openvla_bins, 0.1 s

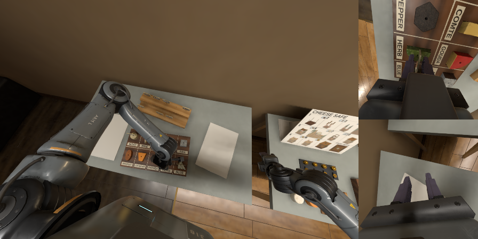R 439 201 619, 34 -6 94, 21 98 -2, 36. L -77 256 741, 0 36 93, 15 -92 36, 22. Base. Head 22 69. Camera 865, 0 -36 -93

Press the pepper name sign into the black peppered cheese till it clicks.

128 128 128 128 128 128 98 128 127 126 128 128 128 59 128 128 128 128 128
